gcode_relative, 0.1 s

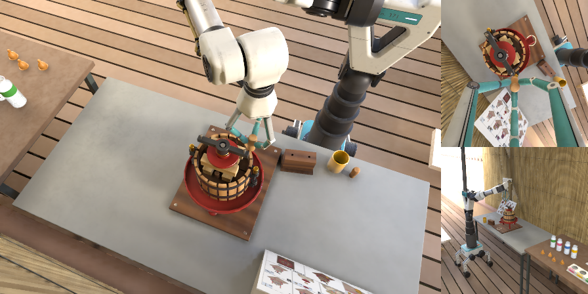R 483 -273 396, 0 1 -100, -45 89 1, 20, tips 0 -15 199, 14 8 199, -15 8 199. Base. Camera 885 -205 1091, -45 -17 -88, -32 95 -2

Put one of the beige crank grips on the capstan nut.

G91 G1 X0.6 Y-1.5 Z-3.0 A0.0 B0.0 C0.0 S4.6
